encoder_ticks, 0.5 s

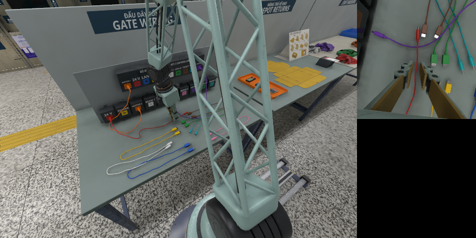R joints 4 29 128 -30 25 107, 614 -109 30, 2 -21 -98, -99 -11 1, 20. Torso joints 18. Base. Head -29 44. Camera 52 170 630, 62 -35 -70, -48 -88 0
2092,2374,3503,1710,2328,3265,20,18,0,0,2048,1719,2554

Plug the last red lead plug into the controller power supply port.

2090,2378,3506,1700,2320,3277,0,18,0,0,2048,1718,2554
